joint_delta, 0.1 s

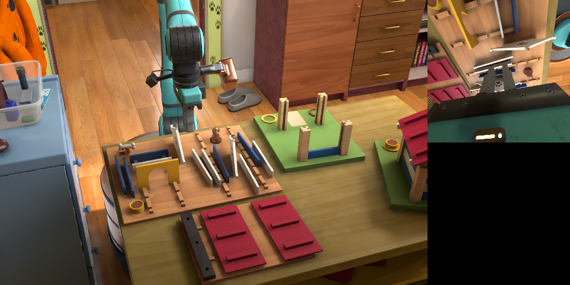R joints 20 -10 109 0 81 -99, 519 -168 146, 0 1 -100, -98 20 0, 17. Camera 1525 -630 839, -73 39 -56, 47 88 -1

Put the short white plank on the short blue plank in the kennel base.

R565502534495461433500
